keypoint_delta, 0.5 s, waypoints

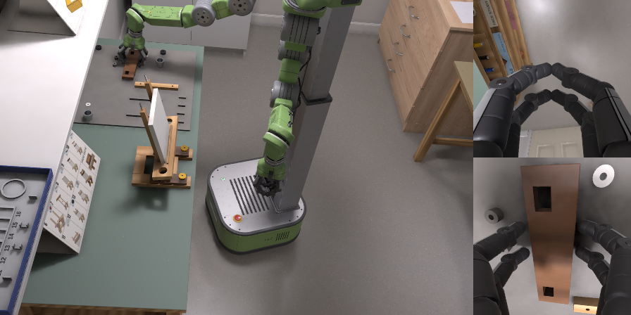R -326 1548 1878, -14 99 0, 99 14 -4, 60, tips 18 -38 147, 18 38 146, -18 38 147, -18 -38 146. L 238 1372 1053, 0 100 0, 98 0 -18, 0, tips 19 6 146, 18 -7 146, -18 -7 146, -18 6 146. Base. Camera 1579, 7 76 65, 100 -10 0

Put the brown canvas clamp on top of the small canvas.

R500500500514502500486498501t499505500i500495500m500495500r500509500 L500500500t500497499i500504498m500503499r500497499 B500500500
